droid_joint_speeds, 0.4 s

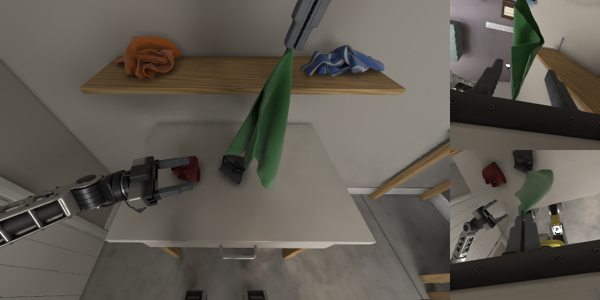R joints 146 33 -112 98 -42 86 64, 379 -99 1281, 8 18 -98, -9 -98 -18, 2. L joints 12 67 -48 120 165 -31 62, 338 97 1006, 25 -97 -3, 97 25 0, 66. Torso joints 474. Base. Head 0 49. Camera 118 0 1344, 66 0 -75, 0 -100 0

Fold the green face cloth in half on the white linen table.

[0.00, 0.00, 0.00, 0.00, 0.00, 0.00, 0.00, 0.97, 0.00, 0.00, 0.00, 0.00, 0.00, 0.00, 0.00, 0.40, 0.000, 0.000, 0.000, 0.000, 0.00, 0.00]
